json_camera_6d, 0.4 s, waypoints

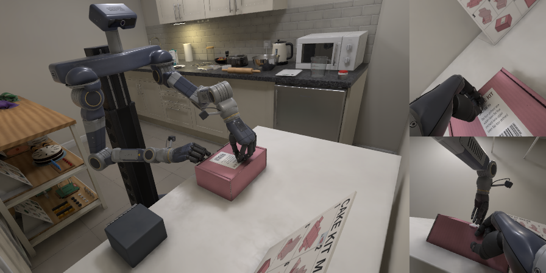R 14 87 913, 91 41 8, 33 -59 -74, 6, tips 15 32 124, 15 62 126, 6 44 74, -10 40 66, -22 39 60. L 123 76 813, 4 85 52, -65 -38 66, 0, tips 12 -37 123, 22 -50 126, 3 -51 126, -13 -51 122, -28 -53 109. Base. Camera 546, -11 -89 -45
{"right": {"position": [0.014, 0.087, 0.913], "rotation": [0.257, -0.695, 0.671, 0.327, -0.591, -0.737], "gripper": 0.006, "thumb": [0.015, 0.032, 0.124], "index": [0.015, 0.062, 0.126], "middle": [0.006, 0.044, 0.074], "ring": [-0.010, 0.040, 0.066], "little": [-0.022, 0.039, 0.060]}, "left": {"position": [0.123, 0.076, 0.813], "rotation": [-0.760, 0.363, -0.539, -0.649, -0.378, 0.661], "gripper": 0.000, "thumb": [0.012, -0.037, 0.123], "index": [0.022, -0.050, 0.126], "middle": [0.003, -0.051, 0.126], "ring": [-0.013, -0.051, 0.122], "little": [-0.028, -0.053, 0.109]}, "base": [0.000, 0.000, 0.000]}

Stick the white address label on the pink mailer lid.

{"right": {"position": [0.014, 0.087, 0.913], "rotation": [0.257, -0.695, 0.671, 0.327, -0.591, -0.737], "gripper": 0.007, "thumb": [0.015, 0.032, 0.124], "index": [0.015, 0.063, 0.126], "middle": [0.006, 0.044, 0.075], "ring": [-0.010, 0.040, 0.067], "little": [-0.021, 0.039, 0.060]}, "left": {"position": [0.102, 0.080, 0.838], "rotation": [-0.760, 0.364, -0.539, -0.649, -0.373, 0.663], "gripper": 0.000, "thumb": [0.014, -0.040, 0.124], "index": [0.022, -0.050, 0.126], "middle": [0.003, -0.051, 0.125], "ring": [-0.013, -0.051, 0.122], "little": [-0.028, -0.053, 0.109]}, "base": [0.000, 0.000, 0.000]}
